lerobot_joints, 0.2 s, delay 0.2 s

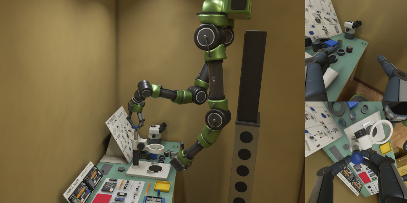R joints -43 17 89 -30 -84 -127, 491 96 1056, -6 0 -100, -98 21 6, 19, tips 0 -18 144, 12 18 146, -12 18 147. L joints -12 -16 56 90 -86 -38, 258 -30 887, 51 -85 -17, -84 -53 12, 102, tips 0 60 145, 12 -59 147, -12 -59 146. Torso joints 832. Base. Camera -105 1579 1591, 31 -92 -23, -95 -32 3
{"right_j1.pos": -43.1, "right_j2.pos": 16.7, "right_j3.pos": 89.3, "right_j4.pos": -30.0, "right_j5.pos": -84.1, "right_j6.pos": -127.4, "right_grip.pos": 15, "right_thumb_x.pos": 0.0, "right_thumb_y.pos": -17.7, "right_thumb_z.pos": 143.9, "right_index_x.pos": 11.5, "right_index_y.pos": 18.1, "right_index_z.pos": 146.3, "right_middle_x.pos": -11.5, "right_middle_y.pos": 17.8, "right_middle_z.pos": 146.5, "left_j1.pos": -11.7, "left_j2.pos": -15.9, "left_j3.pos": 56.2, "left_j4.pos": 90.0, "left_j5.pos": -85.7, "left_j6.pos": -38.2, "left_grip.pos": 81, "left_thumb_x.pos": 0.0, "left_thumb_y.pos": 60.3, "left_thumb_z.pos": 145.0, "left_index_x.pos": 11.5, "left_index_y.pos": -58.6, "left_index_z.pos": 146.8, "left_middle_x.pos": -11.5, "left_middle_y.pos": -58.7, "left_middle_z.pos": 146.5, "t1.pos": 831.9, "forward.pos": 0.0, "left.pos": 0.0, "turn_left.pos": 0.0}

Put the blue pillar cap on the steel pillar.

{"right_j1.pos": -42.8, "right_j2.pos": 17.1, "right_j3.pos": 88.0, "right_j4.pos": -29.4, "right_j5.pos": -84.0, "right_j6.pos": -127.5, "right_grip.pos": 3, "right_thumb_x.pos": 0.0, "right_thumb_y.pos": 13.3, "right_thumb_z.pos": 127.9, "right_index_x.pos": 11.5, "right_index_y.pos": -11.9, "right_index_z.pos": 131.3, "right_middle_x.pos": -11.5, "right_middle_y.pos": -13.2, "right_middle_z.pos": 130.5, "left_j1.pos": -11.7, "left_j2.pos": -15.9, "left_j3.pos": 56.2, "left_j4.pos": 90.0, "left_j5.pos": -85.7, "left_j6.pos": -38.2, "left_grip.pos": 81, "left_thumb_x.pos": 0.0, "left_thumb_y.pos": 60.3, "left_thumb_z.pos": 144.9, "left_index_x.pos": 11.5, "left_index_y.pos": -58.7, "left_index_z.pos": 146.7, "left_middle_x.pos": -11.5, "left_middle_y.pos": -58.8, "left_middle_z.pos": 146.4, "t1.pos": 831.9, "forward.pos": 0.0, "left.pos": 0.0, "turn_left.pos": 0.0}
